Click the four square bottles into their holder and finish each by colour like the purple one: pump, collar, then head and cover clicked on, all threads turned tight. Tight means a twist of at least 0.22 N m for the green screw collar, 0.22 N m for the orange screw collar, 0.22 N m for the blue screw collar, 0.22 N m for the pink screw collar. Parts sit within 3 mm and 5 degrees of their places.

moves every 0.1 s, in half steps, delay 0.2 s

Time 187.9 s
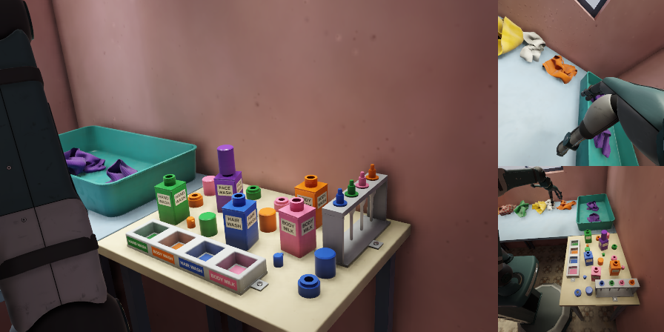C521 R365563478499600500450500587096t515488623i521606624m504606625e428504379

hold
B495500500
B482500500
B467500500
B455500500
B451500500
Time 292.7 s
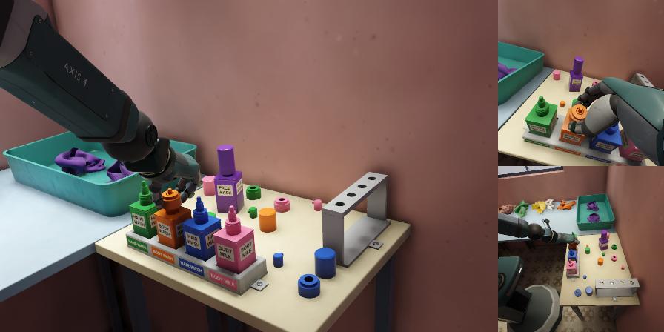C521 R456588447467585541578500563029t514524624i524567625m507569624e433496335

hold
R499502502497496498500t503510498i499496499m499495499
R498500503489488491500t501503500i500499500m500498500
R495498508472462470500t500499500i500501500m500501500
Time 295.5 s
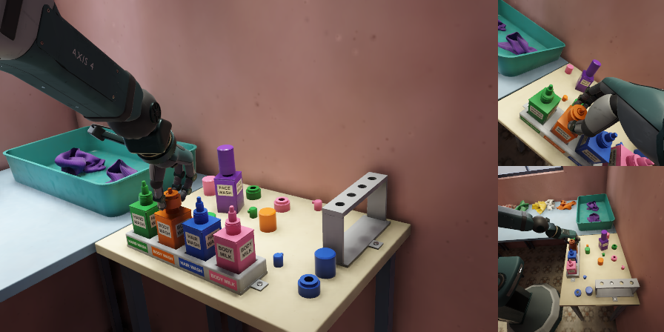C521 R456588448476595519560499580029t515524624i524568625m506569625e434496339

R502504497511514512500
R500502500
R498502499500500500500
hold
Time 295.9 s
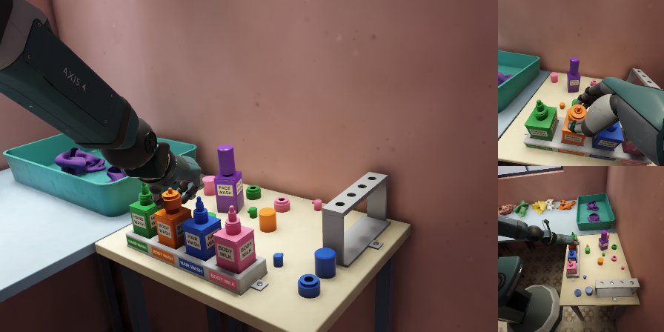C521 R457588447466584543579500561029t515524624i524568626m506569625e433495335

hold
R498502503497496498500t502510498i499496499m500494499
R497500505489488491500t501503500i500499500m500498500
R495498508472462470500t500499500i500501500m500501500
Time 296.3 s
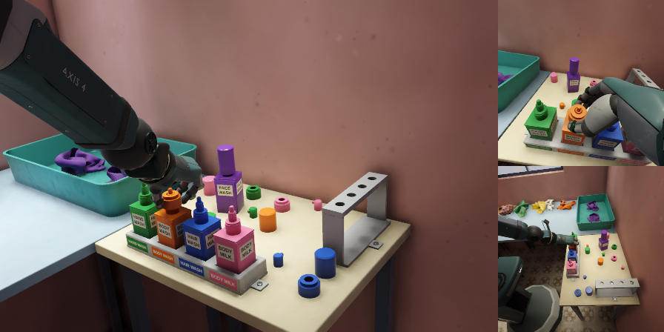C521 R457588447467584543579500561029t515524624i524568626m506569625e433495335

R492496512458432451500t499497500i500503500m500503500
R491498511460416441500t499496500i500505500m500505500
R488498507471410438500
R486498503485408435500m500501500
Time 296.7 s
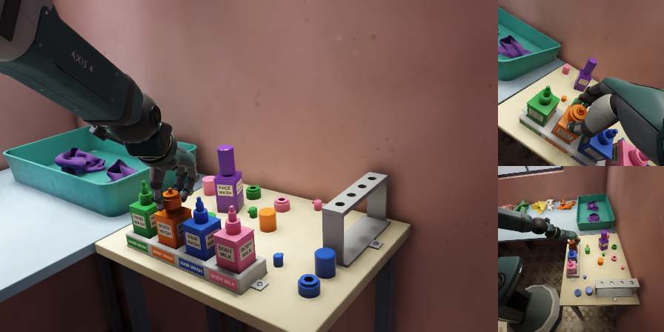C521 R456588447482598512552499586035t515521625i524571626m506571625e434496338

R486500500494408432500
R487502494507412426500
R488504492518422428500t500501500
R493502493513454454500
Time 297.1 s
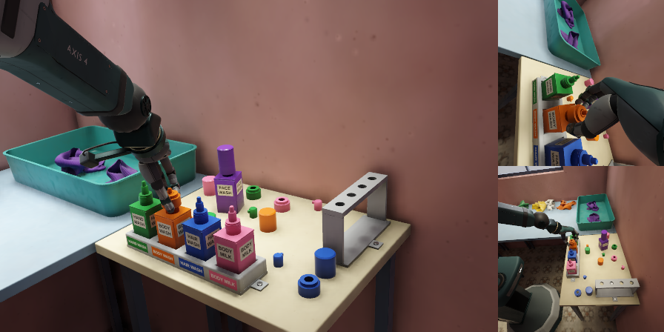C521 R456588448528596505484499599040t515519625i524574626m506574625e433496341

R497502498504484483500
hold
hold
R500498500501502503500t500507500i500494500m500495500
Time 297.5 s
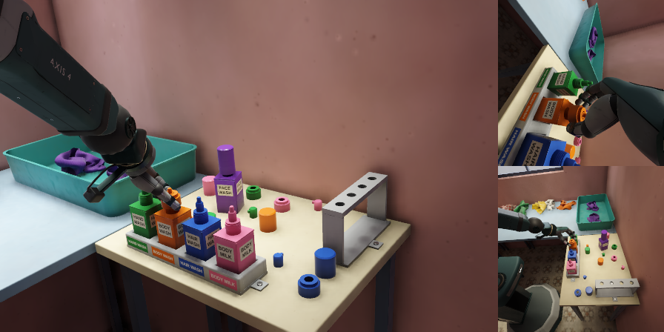C521 R455588447549584524456500590039t515520625i524574626m506574625e432496336

R500498500498506506500
R502498501493514515500t500506500i500494500m500495500
R504498505491526525500t500504499i500498499m500499499
R507498507488548545500t501509498i499496499m500497499
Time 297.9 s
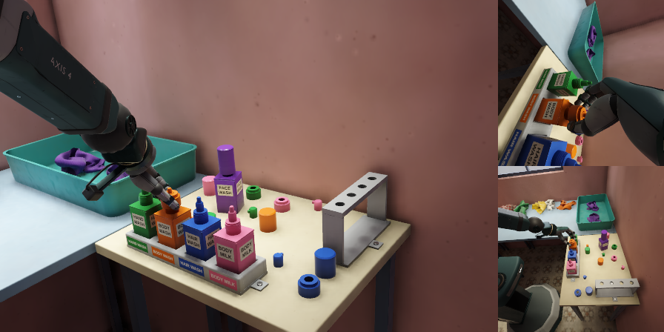C521 R455588447548585523458500591032t515523625i524571626m506571626e432496336

R510498507488570559500t502515496i499494498m500495498
R512498503496582564500t503515496i499493498m500494498
R512498500508586562500t503515496i499492498m500493498
R509500497517586559500
